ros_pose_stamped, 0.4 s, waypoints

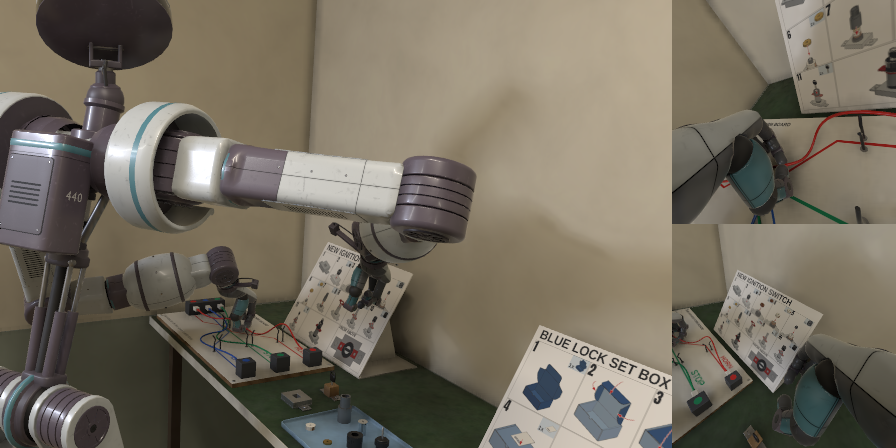R 482 -390 1005, -3 32 -95, 99 -13 -8, 9, tips 24 37 133, 26 79 135, 9 54 93. L 666 39 817, 2 2 -100, -98 -17 -3, 0, tips 25 -47 133, 28 -65 135, 9 -56 79. Base. Camera -975 -980 1481, 90 41 -17, 42 -91 6
right_pose: {position: {x: 0.4822, y: -0.3905, z: 1.0054}, orientation: {x: -0.747, y: -0.645, z: -0.093, w: 0.133}}
right_gripper: {position: 0.0095}
right_thumb: {thumb_x: 0.0241, thumb_y: 0.0369, thumb_z: 0.1329}
right_index: {index_x: 0.0262, index_y: 0.0791, index_z: 0.1348}
right_middle: {middle_x: 0.0087, middle_y: 0.0544, middle_z: 0.0928}
left_pose: {position: {x: 0.6662, y: 0.0394, z: 0.8175}, orientation: {x: -0.765, y: 0.643, z: -0.003, w: 0.014}}
left_gripper: {position: 0.0000}
left_thumb: {thumb_x: 0.0248, thumb_y: -0.0471, thumb_z: 0.1327}
left_index: {index_x: 0.0282, index_y: -0.0651, index_z: 0.1352}
left_middle: {middle_x: 0.0088, middle_y: -0.0560, middle_z: 0.0786}
base: {forward: 0.0000, left: 0.0000, turn_left: 0.000}

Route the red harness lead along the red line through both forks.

right_pose: {position: {x: 0.4821, y: -0.3905, z: 1.0055}, orientation: {x: -0.747, y: -0.645, z: -0.093, w: 0.133}}
right_thumb: {thumb_x: 0.0242, thumb_y: 0.0364, thumb_z: 0.1330}
right_index: {index_x: 0.0262, index_y: 0.0785, index_z: 0.1349}
right_middle: {middle_x: 0.0087, middle_y: 0.0549, middle_z: 0.0927}
left_pose: {position: {x: 0.6717, y: 0.0395, z: 0.8169}, orientation: {x: -0.796, y: 0.605, z: -0.019, w: 0.001}}
left_thumb: {thumb_x: 0.0251, thumb_y: -0.0540, thumb_z: 0.1294}
left_index: {index_x: 0.0295, index_y: -0.0576, index_z: 0.1310}
left_middle: {middle_x: 0.0088, middle_y: -0.0559, middle_z: 0.0787}
